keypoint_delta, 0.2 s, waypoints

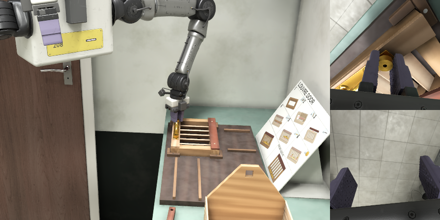R -244 210 878, 13 99 -7, 28 -10 -96, 94. L 69 755 1640, -1 100 0, 83 1 55, 20. Base. Camera 840, 1 40 92, 100 -2 0

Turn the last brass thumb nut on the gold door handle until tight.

R500500500 L501500499500500481499500518 B500500500
